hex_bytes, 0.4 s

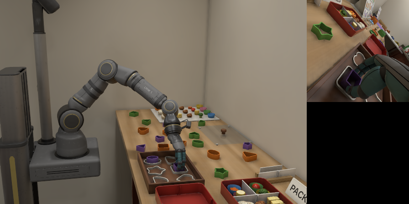R 101 514 1110, -1 100 -2, 20 -2 -98, 32, tips 13 17 104, 18 61 105, 3 61 106. Base. Camera 547, 0 24 97, 100 -1 0

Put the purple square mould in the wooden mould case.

8008008008008008008607FE7C0802801843800800842801800800800
